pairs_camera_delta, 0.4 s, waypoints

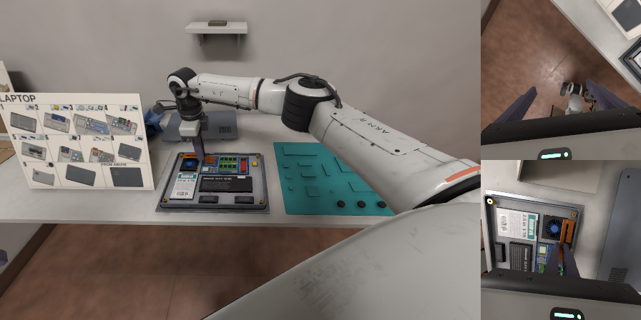R -143 -17 606, 0 68 73, 1 -73 68, 9. L -412 184 211, 0 68 73, 66 -55 52, 128. Base. Head -24 47. Camera 1277, 0 -68 -73

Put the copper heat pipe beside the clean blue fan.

R: position x=+0 y=+6 z=+6 grip=-3 | base forward=+0 left=+0 turn_left=+0.0
